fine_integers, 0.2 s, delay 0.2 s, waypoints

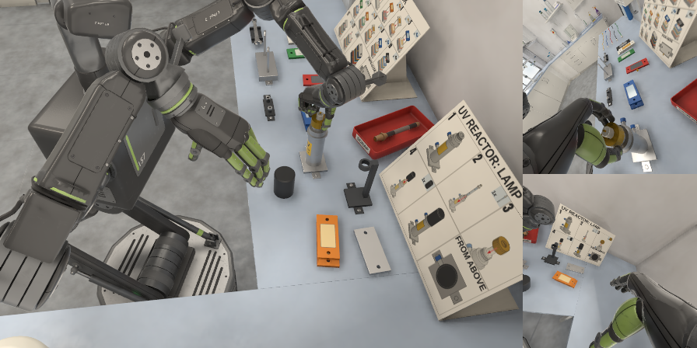R 360 -171 416, 0 0 -100, 100 0 0, 96, tips 15 -12 123, 21 106 124, 4 106 125, -13 107 122, -28 104 102. L 471 220 173, 0 -1 -100, 60 -80 0, 43, tips 15 -18 124, 24 -76 125, 6 -76 125, -10 -40 66, -21 -39 59. Base. Camera 524 -582 937, -16 60 -78, 97 25 0
35975,-17051,41558,-22207,-22205,30,9600,1495,-1204,12306,2112,10567,12423,395,10634,12532,-1254,10670,12162,-2815,10437,10222,47075,22000,17308,29755,9901,-27,4274,1483,-1827,12439,2373,-7608,12549,617,-7593,12540,-992,-4016,6613,-2119,-3939,5912,0,0,0

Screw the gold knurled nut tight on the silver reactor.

35970,-17084,41558,-22215,-22213,23,9600,1492,-1200,12307,2112,10562,12425,393,10631,12533,-1256,10666,12164,-2816,10434,10224,47127,22047,17282,29833,9644,-15,3362,1486,-1968,12430,2325,-7076,12501,617,-7079,12544,-993,-4017,6522,-2090,-3942,5915,34,18,0
